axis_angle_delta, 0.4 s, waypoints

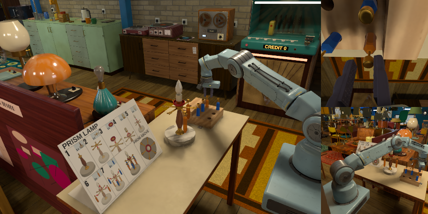R 657 -364 131, -1 0 -100, 97 23 -1, 27. Camera 114 850 760, 52 -71 -47, -82 -56 -6

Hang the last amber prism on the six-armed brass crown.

position: 0.0 0.0 0.0; gripper: 0.0
